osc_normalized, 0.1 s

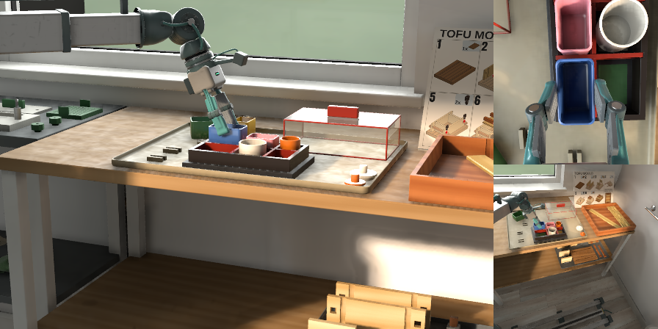R 536 -610 79, 1 -42 -91, -100 -1 0, 42. Base. Camera -1052 -1285 467, 90 36 -27, 37 -93 0

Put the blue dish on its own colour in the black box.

[0.000, 0.000, -0.016, 0.000, 0.000, 0.000, 0.28, 0.000, 0.000, 0.000]
